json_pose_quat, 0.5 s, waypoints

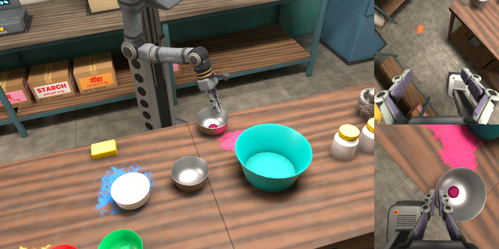R 428 -240 61, 41 -10 -91, 4 -99 12, 6. L 388 330 471, 39 14 -91, 11 -99 -11, 106. Camera 911 -1159 913, -43 61 -67, 85 52 -8
{"right": {"position": [0.428, -0.240, 0.061], "rotation": [0.057, 0.976, 0.032, 0.206], "gripper": 0.006}, "left": {"position": [0.388, 0.330, 0.471], "rotation": [0.064, -0.976, -0.044, -0.205], "gripper": 0.106}}

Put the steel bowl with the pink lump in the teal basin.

{"right": {"position": [0.428, -0.241, 0.084], "rotation": [0.056, 0.976, 0.032, 0.206], "gripper": 0.000}}
